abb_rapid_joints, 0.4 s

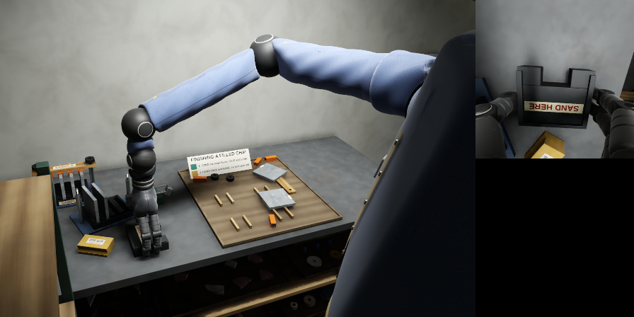R joints 87 28 -109 93 -69 -4 10, 777 -114 872, 1 1 -100, -82 58 0, 113, tips 0 -69 177, 15 67 178, -15 67 178. Torso joints 817. Camera 97 611 1654, 41 -78 -46, -87 -49 5
MoveAbsJ [87.0,28.1,-108.9,93.4,-69.1,-4.2,10.1], vmax, fine, tool0;
g_MoveTo 113.3;
Set_thumb [0.0,-69.0,176.9];
Set_index [15.2,66.8,177.7];
Set_middle [-15.2,66.8,178.1];
Set_torso [817.1];

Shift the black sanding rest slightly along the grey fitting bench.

MoveAbsJ [87.6,30.5,-110.1,96.4,-68.9,-4.7,3.5], vmax, fine, tool0;
g_MoveTo 98.3;
Set_thumb [0.0,-34.2,175.1];
Set_index [15.2,38.2,176.9];
Set_middle [-15.2,38.3,177.2];
